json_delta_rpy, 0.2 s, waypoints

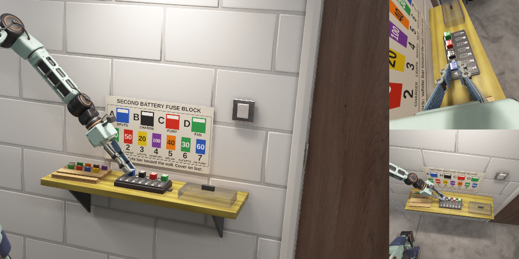R 337 -499 791, -15 -67 -73, -97 22 0, 20. Base. Camera -1355 -839 1355, 97 6 -23, 8 -100 6

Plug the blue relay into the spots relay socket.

{"arm": {"position": {"x": 0.2, "y": -1.0, "z": -13.0}, "rotation": {"roll": 1.6, "pitch": -0.2, "yaw": 0.2}, "grip": 0.00}}
